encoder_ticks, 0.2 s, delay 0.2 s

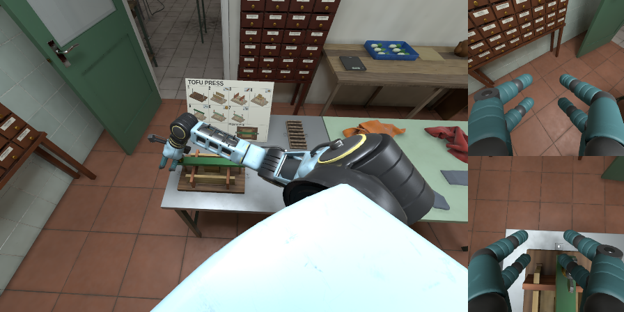R joints 26 18 -28 83 40 -72 65, 567 -115 164, 33 37 -87, 74 -67 0, 45, tips 19 -31 131, 19 30 131, -19 25 130, -19 -30 131. L joints -10 44 32 127 43 -76 103, 490 451 399, 78 11 -62, 14 -99 0, 34, tips 19 25 131, 19 -25 131, -19 -25 131, -19 25 131. Torso joints 869. Base. Head -42 55. Camera 106 -46 758, 42 -38 -82, -67 -74 0
2347,2257,1733,2997,2502,1229,2787,45,19,-31,131,19,30,131,-19,25,130,-19,-30,131,1933,2544,2409,3491,2543,1187,3223,34,19,25,131,19,-25,131,-19,-25,131,-19,25,131,869,0,0,2048,1567,2677

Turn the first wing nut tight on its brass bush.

2336,2299,1768,2994,2547,1230,2736,46,18,-31,131,19,31,131,-19,32,131,-19,-31,131,1932,2544,2410,3493,2543,1186,3224,34,19,25,131,19,-26,131,-19,-26,131,-19,26,131,869,0,0,2048,1568,2677
